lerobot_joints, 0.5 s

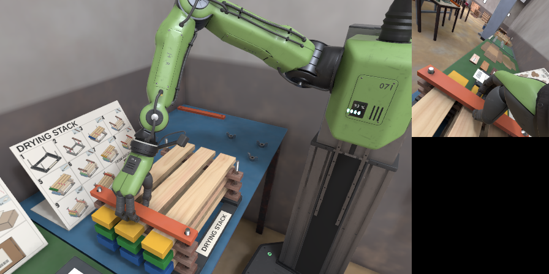R joints -49 135 101 -3 128, 539 -361 161, -3 0 -100, 99 16 -3, 26, tips 15 26 124, 24 67 125, 6 67 125, -11 43 56. Torso joints 709. Base. Camera 794 11 609, -71 -51 -50, -60 80 3
{"j1.pos": -49.4, "j2.pos": 135.1, "j3.pos": 101.1, "j4.pos": -3.4, "j5.pos": 128.1, "grip.pos": 27, "thumb_x.pos": 15.2, "thumb_y.pos": 26.0, "thumb_z.pos": 123.8, "index_x.pos": 23.6, "index_y.pos": 67.1, "index_z.pos": 125.3, "middle_x.pos": 5.5, "middle_y.pos": 67.1, "middle_z.pos": 125.0, "ring_x.pos": -10.8, "ring_y.pos": 43.0, "ring_z.pos": 55.7, "t1.pos": 709.4, "forward.pos": 0.0, "left.pos": 0.0, "turn_left.pos": 0.0}

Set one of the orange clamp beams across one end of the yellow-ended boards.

{"j1.pos": -49.3, "j2.pos": 135.2, "j3.pos": 101.1, "j4.pos": -3.4, "j5.pos": 128.2, "grip.pos": 12, "thumb_x.pos": 15.9, "thumb_y.pos": 41.9, "thumb_z.pos": 119.3, "index_x.pos": 23.0, "index_y.pos": 59.0, "index_z.pos": 122.9, "middle_x.pos": 5.4, "middle_y.pos": 59.0, "middle_z.pos": 121.9, "ring_x.pos": -10.3, "ring_y.pos": 42.6, "ring_z.pos": 56.0, "t1.pos": 704.8, "forward.pos": 0.0, "left.pos": 0.0, "turn_left.pos": 0.0}
